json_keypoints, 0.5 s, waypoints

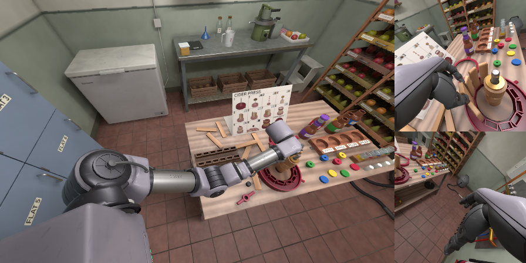R 423 -451 501, 0 0 -100, 100 0 0, 96, tips 15 -12 123, 26 105 124, 5 106 125, -16 106 122, -40 102 103. L 716 193 194, 11 -24 -96, -89 -45 2, 15, tips 15 -25 124, 22 -66 125, 5 -44 66, -12 -42 59, -27 -39 54. Base. Head 65 54. Camera 190 66 789, 24 53 -81, 91 -42 0
{"right": {"points": [423.2, -451.1, 621.2, 365.2, -451.1, 501.2, 481.2, -451.0, 501.2], "thumb": [15.0, -12.1, 123.1], "index": [25.9, 105.4, 124.4], "middle": [5.0, 106.3, 125.3], "ring": [-16.1, 106.2, 121.7], "little": [-39.7, 102.0, 103.2]}, "left": {"points": [702.8, 222.1, 309.9, 700.1, 185.0, 194.5, 731.4, 200.9, 194.0], "thumb": [15.3, -24.7, 124.0], "index": [22.1, -65.6, 125.2], "middle": [5.0, -44.1, 66.4], "ring": [-11.6, -41.7, 59.1], "little": [-27.5, -39.1, 53.6]}, "base": [0.0, 0.0, 0.000], "head": [1.142, 0.946]}

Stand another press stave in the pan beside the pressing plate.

{"right": {"points": [423.3, -451.1, 621.3, 365.3, -451.1, 501.3, 481.3, -451.1, 501.3]}, "left": {"points": [702.8, 218.9, 298.4, 707.0, 186.4, 182.5, 724.9, 195.5, 182.4], "thumb": [16.4, -29.4, 123.1], "index": [22.1, -60.8, 123.8], "middle": [5.0, -44.1, 66.5], "ring": [-11.6, -41.7, 59.2], "little": [-27.5, -39.1, 53.7]}, "base": [0.1, -0.1, 0.000]}
